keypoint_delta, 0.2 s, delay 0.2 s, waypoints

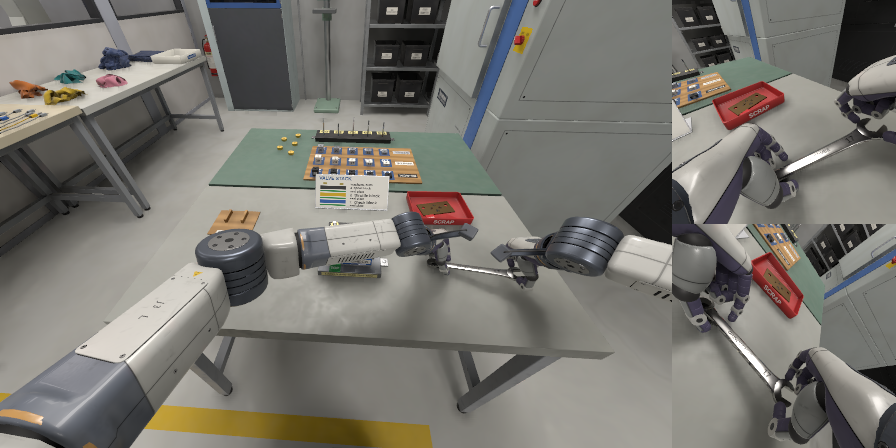R 419 485 346, 22 97 -9, 13 6 99, 20, tips 17 22 107, 18 71 108, 6 44 67, -10 42 59, -22 41 54. L 284 511 401, 46 87 -19, -38 0 -93, 17, tips 15 -24 125, 15 -69 126, 6 -44 74, -10 -40 66, -22 -39 59. Base. Head -2 43. Camera 533, 0 68 73, 100 0 0

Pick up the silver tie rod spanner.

R489488505516496508513496480t501517494i503483492m500501498r500500498l500500498 L500508499505500512496500492t501490498i501509498m500500499r500500498l501500498 B500500500
